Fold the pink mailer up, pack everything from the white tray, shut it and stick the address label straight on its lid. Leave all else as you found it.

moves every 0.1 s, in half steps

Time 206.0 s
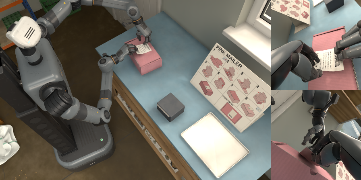C559 R480793501574553541546415525000t516542623i524554624m506552624r486543557e433793386 L492789515486599510418483554019t517471623i525435624m506435625r487460567e396719537

L481540466
L493536490
L499530501
L498526504
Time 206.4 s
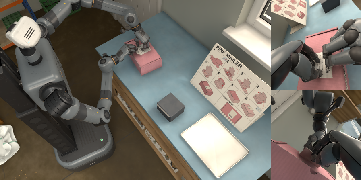C559 R480793501574553541547415525000t516541623i524554623m506552625r486543557e433793386 L490795510486599509418484554017t517471623i525438624m506437624r487460567e396721538

Li500496501m500497501
Li500494502m500496502
Li501493502m500495502
Rt503519492i499490496m500486491 Li501492503m500494502
Rt502515494i499492497m500489493 Li501491503m500493502
Rt501505498i500497499m500496498 Li501491503m500493503
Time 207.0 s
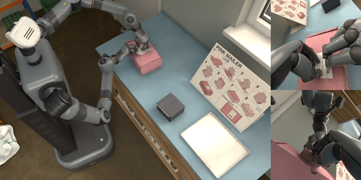C559 R480793501574553541547415525000t516541623i524553624m506552625r486543557e433793386 L490796510487599509417484554017t517471623i525439623m506437623r487460567e396721538

Rt500499500i500501500m500501500 Li501490503m500493503
Rt500499500i500502500m500502500 Li501489503
Rt500499500i500503500m500503500
Rt500499499i500503500m500503500 Li501488503m500493503
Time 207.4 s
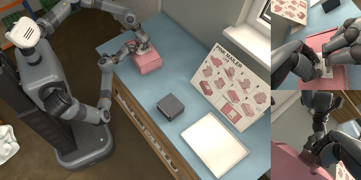C559 R480793501574553541546415525000t516537624i524555623m506553624r486543557e433793386 L490795510487599509417485554018t517471623i525438624m506436624r487460567e396721538

Rt500496499i501506500m500507500r500499501
Rt500494499i501507501m500508500r500499505 L498524504i501487502
Ri500505501r500497507 Li501487502
Rt500497499i500502501r500498507
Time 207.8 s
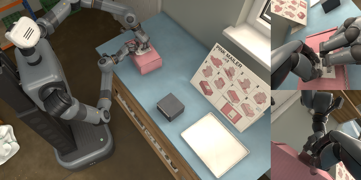C559 R480793501575553541546415525015t516530624i525562624m506561624r487541561e433793386 L490795510487599509417485554018t517471623i525437624m506436624r487460567e396721538

R501500499r500499505 Li501486503
R499496499r500500503 Lm500493503
R494492497t500502500 L498524504501500504500i501485503
R485486493t500503500r500500501
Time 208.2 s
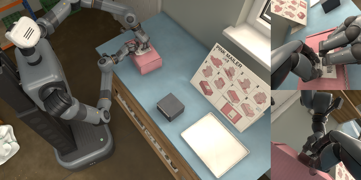C559 R479792501575553541546415525019t517527624i525562625m506562625r487540566e433793385 L490795510487599509417484554018t517471623i525437624m506436624r487460567e396721538

R475482488t500505499 Li501484502m500492503
R468480486500500500500t500507499e493504487
R466480488t500508498 Li501485502
R472482494t500510498
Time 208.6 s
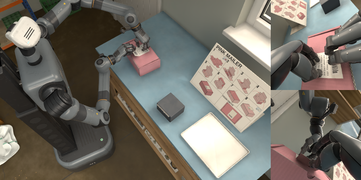C559 R476790498575553540546415525021t517525625i525562625m506562625r487540566e432794383 L490795510487599509418485555020t517471623i525434624m506436624r487460567e396721538

hold
Rt500502500 Li501488502
Rt500498501
Li501490501
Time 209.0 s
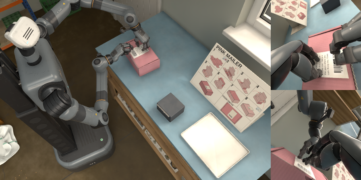C559 R472788497575552541546415525013t517533623i525562625m506562625r487540566e431794383 L490795510488599509417485554022t517472623i525432625m506434625r487460567e396721538

Li501491501m500495502
R506504503
R508506506 Li501492502
R508506506 Lm500495503
